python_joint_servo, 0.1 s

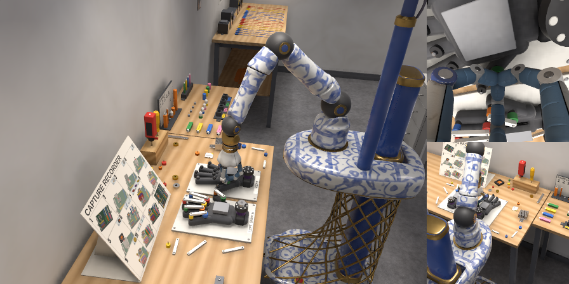R joints -14 41 14 114 -20 26 -92, 437 181 56, 1 1 -100, -70 71 0, 0, tips 0 -7 131, 6 4 131, -7 4 131. Torso joints 590. Base. Camera 295 1400 1013, 14 -83 -54, -98 -18 3
arm.servo_j([-0.247, 0.718, 0.239, 1.997, -0.350, 0.456, -1.606])
arm.gripper.move(0.000)
arm.move_thumb(0.000, -0.007, 0.131)
arm.move_index(0.006, 0.004, 0.131)
arm.move_middle(-0.007, 0.004, 0.131)
torso.move(0.590)
base.move(0.000, 0.000, 0.000)

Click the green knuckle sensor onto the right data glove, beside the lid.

arm.servo_j([-0.244, 0.712, 0.244, 1.996, -0.347, 0.468, -1.608])
arm.move_thumb(0.000, -0.008, 0.131)
arm.move_index(0.007, 0.004, 0.131)
arm.move_middle(-0.008, 0.004, 0.131)
